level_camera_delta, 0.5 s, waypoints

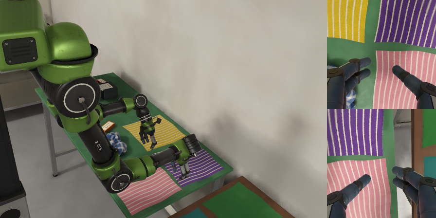R 154 960 1020, 10 99 7, 59 0 -81, 39, tips 0 -29 145, 12 28 147, -12 28 147. L 6 959 1217, 10 99 8, 60 1 -80, 39, tips 0 28 145, 12 -27 147, -12 -27 147. Base. Camera 1071, 4 52 85, 100 -9 0

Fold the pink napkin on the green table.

R488559518491500512501t500499500i500500500m500500500 L513560479491500511501t500500500i500500500m500500500 B500500500
